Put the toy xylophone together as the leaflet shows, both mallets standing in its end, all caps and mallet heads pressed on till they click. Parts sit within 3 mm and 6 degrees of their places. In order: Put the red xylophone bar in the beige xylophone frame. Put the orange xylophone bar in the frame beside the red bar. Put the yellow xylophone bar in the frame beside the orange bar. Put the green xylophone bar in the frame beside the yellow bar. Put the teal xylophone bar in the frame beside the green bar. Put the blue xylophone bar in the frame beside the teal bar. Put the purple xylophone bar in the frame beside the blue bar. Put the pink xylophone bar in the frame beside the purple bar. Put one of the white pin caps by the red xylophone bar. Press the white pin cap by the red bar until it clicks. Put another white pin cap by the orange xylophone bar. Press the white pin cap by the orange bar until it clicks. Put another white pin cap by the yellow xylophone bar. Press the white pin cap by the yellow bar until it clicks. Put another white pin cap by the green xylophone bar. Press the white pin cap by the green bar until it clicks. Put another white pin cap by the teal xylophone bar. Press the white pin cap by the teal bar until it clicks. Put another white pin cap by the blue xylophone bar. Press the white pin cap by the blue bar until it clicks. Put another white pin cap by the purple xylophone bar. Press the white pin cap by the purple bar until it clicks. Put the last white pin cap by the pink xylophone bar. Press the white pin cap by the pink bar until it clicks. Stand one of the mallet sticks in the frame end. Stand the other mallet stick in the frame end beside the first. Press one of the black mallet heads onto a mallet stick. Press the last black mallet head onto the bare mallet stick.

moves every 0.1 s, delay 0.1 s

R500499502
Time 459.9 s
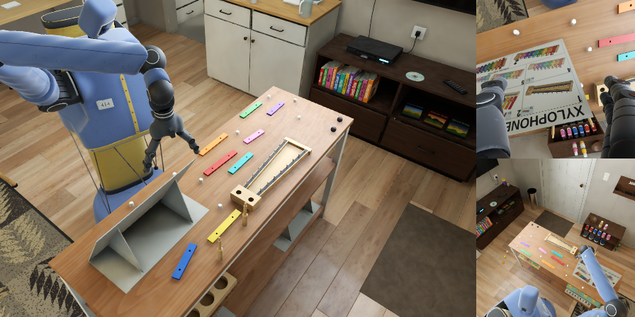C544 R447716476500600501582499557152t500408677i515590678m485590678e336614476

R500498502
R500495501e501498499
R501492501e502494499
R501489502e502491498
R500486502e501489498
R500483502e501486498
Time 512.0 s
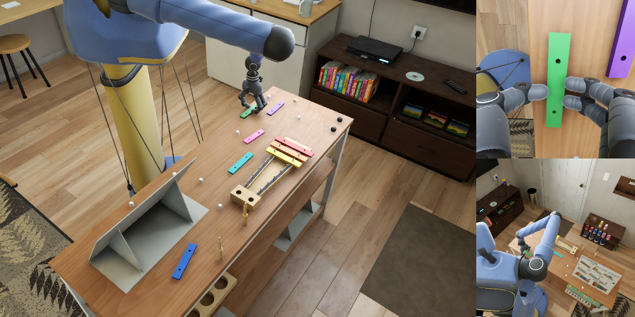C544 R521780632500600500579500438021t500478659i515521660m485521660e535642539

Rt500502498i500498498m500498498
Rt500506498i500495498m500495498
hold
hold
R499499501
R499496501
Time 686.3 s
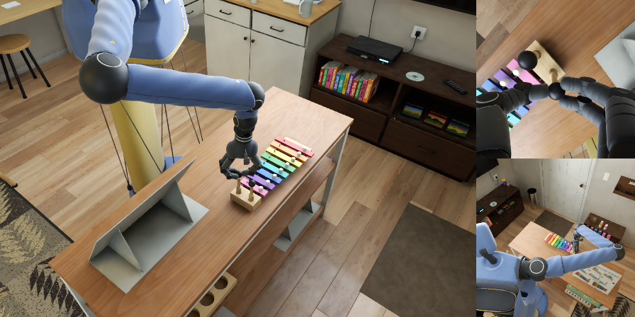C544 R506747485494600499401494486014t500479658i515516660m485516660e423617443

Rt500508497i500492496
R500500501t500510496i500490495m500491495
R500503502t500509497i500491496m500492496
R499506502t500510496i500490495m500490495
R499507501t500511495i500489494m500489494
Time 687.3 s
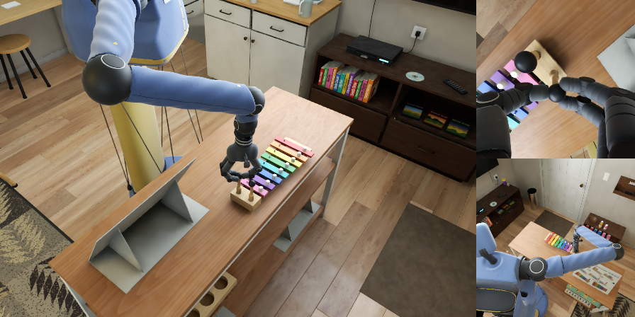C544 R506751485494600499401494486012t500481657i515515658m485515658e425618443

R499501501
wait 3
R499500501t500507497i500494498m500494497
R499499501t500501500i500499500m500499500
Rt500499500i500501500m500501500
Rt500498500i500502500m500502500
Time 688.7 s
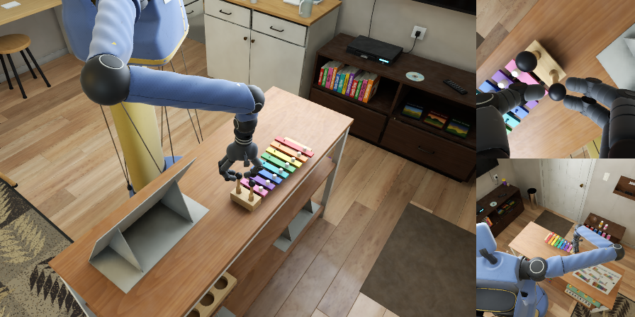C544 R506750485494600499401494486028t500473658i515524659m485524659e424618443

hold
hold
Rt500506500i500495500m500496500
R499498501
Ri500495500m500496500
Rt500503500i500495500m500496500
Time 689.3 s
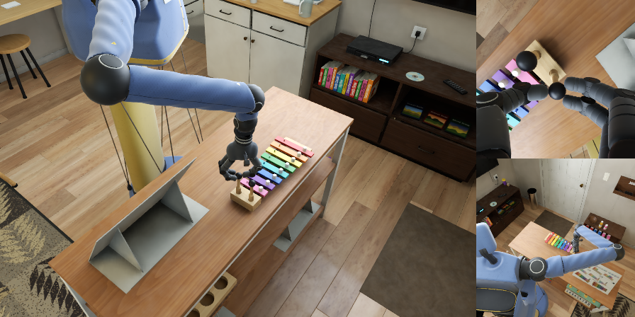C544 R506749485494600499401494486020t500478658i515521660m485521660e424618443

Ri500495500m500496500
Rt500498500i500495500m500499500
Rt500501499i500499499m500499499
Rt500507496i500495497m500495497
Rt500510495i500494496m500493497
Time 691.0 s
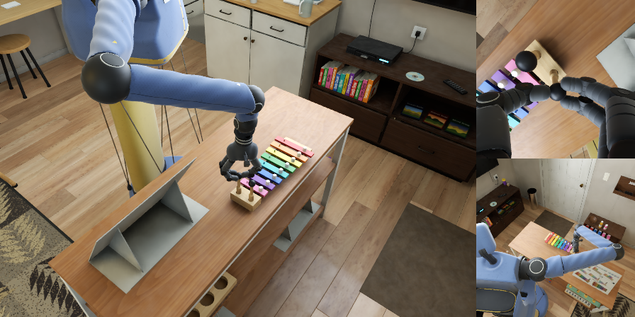C544 R506750485494600499401494486013t500482656i515516659m485518659e425617443

hold
hold
R497501501t500506498i500494498m500494498
R497499501t500500499i500499500m500499500
R498498501t500498500i500501500m500501500
R499498502t500498500i500503500m500503500
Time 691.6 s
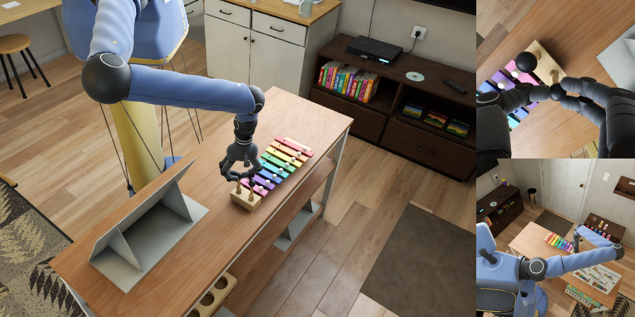C544 R506750485494600499401494486014t500481656i515516659m485518659e425617443

R499497502t500497501i500504500m500504500
R499496502t500492501i500510500m500508500
R499493502t500483504i500520503m500518504
R499487501500500499500t500483512i500524517m500523517
R498475501500500496500t500483518i500517516m500517516
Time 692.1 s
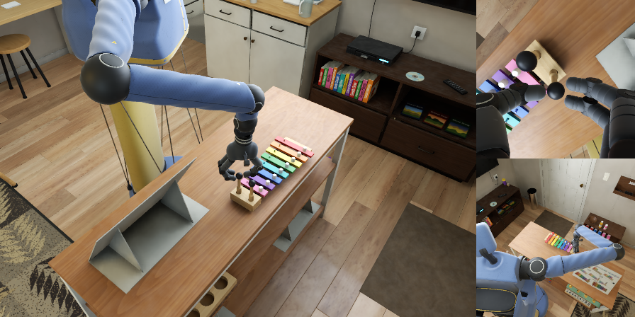C544 R506749485494600499401494486034t500471658i515528660m485528660e424617443

R497464503501500494500t500489513i500507510
R493455507501500496500i500502503m500501503
R489451511t500497502m500500501
R484453518t500499500
R480458522
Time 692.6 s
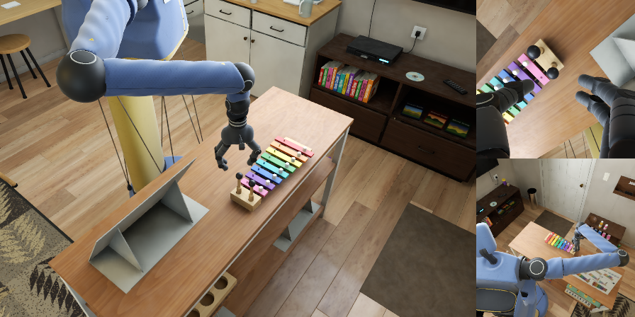C544 R504729487501600500401501486070t500453676i515546677m485545677e411614442

R481469520
R485478515
R492489509
hold
hold
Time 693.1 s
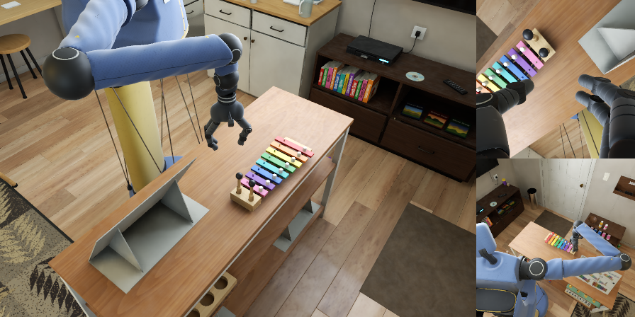C544 R495715495501600500401501486070t500453675i515546677m485545677e405613442

hold
R499498502
hold
hold
hold
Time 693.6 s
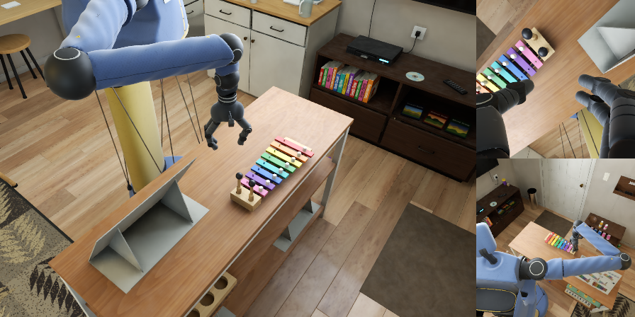C544 R495715495500600500401500486070t500453675i515546677m485545677e405613442

hold
hold
hold
hold
hold
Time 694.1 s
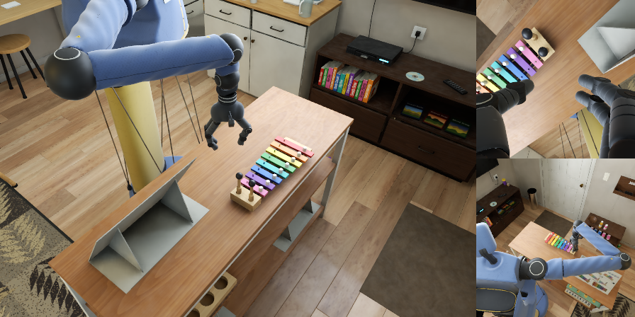C544 R495715495500600500401500486070t500453675i515546677m485545677e405613442

hold
hold
hold
hold
hold
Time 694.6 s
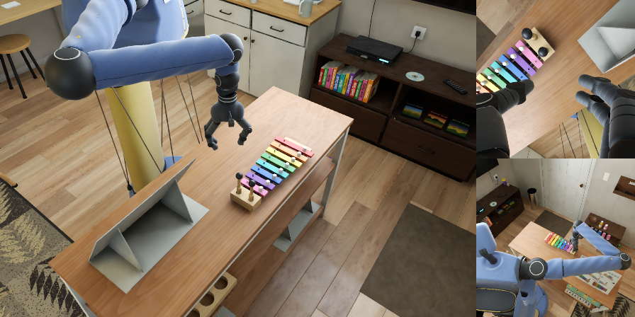C544 R495715495500600500401500486070t500453675i515546677m485545677e405613442

done
